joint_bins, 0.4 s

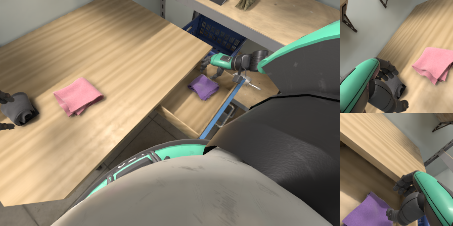R joints 68 102 -109 109 18 11 52, 365 -430 791, 22 9 -97, 89 38 24, 43, tips 15 18 124, 21 76 125, 4 76 125, -13 76 121, -27 79 109. L joints 68 94 -74 139 47 -48 53, 424 265 954, 14 -2 -99, -98 16 -15, 62, tips 15 -9 125, 21 -86 126, 4 -86 126, -13 -86 122, -28 -88 109. Torso joints 265. Base. Head -30 62. Camera 97 -32 1294, 31 -23 -92, -50 -87 5

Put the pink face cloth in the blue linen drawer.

78 143 186 142 93 154 158 113 128 128 128 128 128 128 128 128 128 128 128 128 128 128 128 128 127 128 128 128 128 128 166 128 128 128 128 128 128 128 128 128 128 128 128 128 128 128 128 128 128 128 128 128
